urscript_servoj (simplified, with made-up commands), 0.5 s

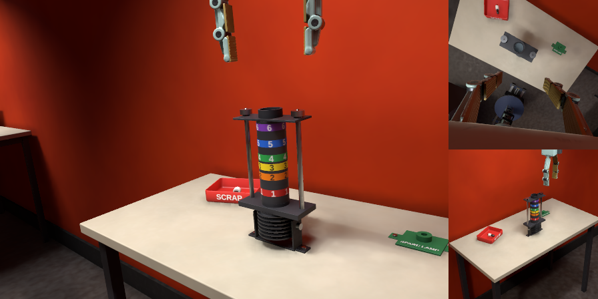R joints -11 31 94 0 54 -8, 803 156 398, 0 0 -100, 34 -94 0, 120. Torso joints 153. Camera 296 -209 378, 70 67 -22, 67 -73 -9
servoj([-0.1980, 0.5493, 1.6386, 0.0031, 0.9511, -0.1471])
rq_move(81)
set_torso([0.153])

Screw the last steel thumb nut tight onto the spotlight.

halt
